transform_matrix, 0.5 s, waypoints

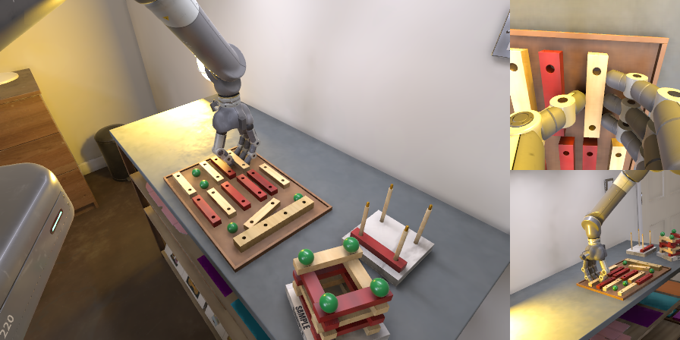R 428 551 31, 0 0 -100, 91 41 0, 20, tips 0 -23 176, 30 20 178, 0 20 178, -30 19 178. Base. Camera 366 -195 531, 12 79 -60, 98 -20 -6
matrix: -0.409 0.913 0.000 0.428 0.913 0.409 -0.001 0.551 -0.001 0.000 -1.000 0.031; gripper: 0.020; thumb: 0.000 -0.023 0.176; index: 0.030 0.020 0.178; middle: 0.000 0.020 0.178; ring: -0.030 0.019 0.178
base: 0.000 0.000 0.000

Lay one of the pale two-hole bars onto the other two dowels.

matrix: -0.409 0.913 0.000 0.427 0.913 0.409 -0.001 0.550 -0.001 0.000 -1.000 0.043; gripper: 0.003; thumb: 0.000 -0.010 0.172; index: 0.030 0.014 0.176; middle: 0.000 0.014 0.176; ring: -0.030 0.013 0.176
